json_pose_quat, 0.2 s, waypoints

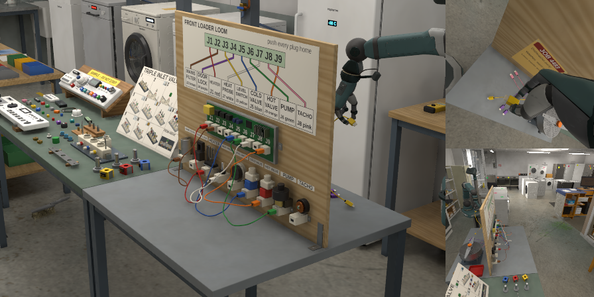R 162 513 345, 43 -27 -86, -52 71 -48, 5, tips 15 33 124, 16 60 126, 7 45 63. Base. Camera -2017 303 995, 90 27 -33, 28 -96 -1
{"arm": {"position": [0.162, 0.513, 0.345], "rotation": [0.165, -0.321, 0.910, -0.205], "gripper": 0.005, "thumb": [0.015, 0.033, 0.124], "index": [0.016, 0.060, 0.126], "middle": [0.007, 0.045, 0.063]}, "base": [0.000, 0.000, 0.000]}

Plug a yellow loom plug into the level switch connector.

{"arm": {"position": [0.172, 0.512, 0.413], "rotation": [0.075, -0.018, 0.994, -0.076], "gripper": 0.000, "thumb": [0.017, 0.048, 0.119], "index": [0.018, 0.045, 0.120]}}
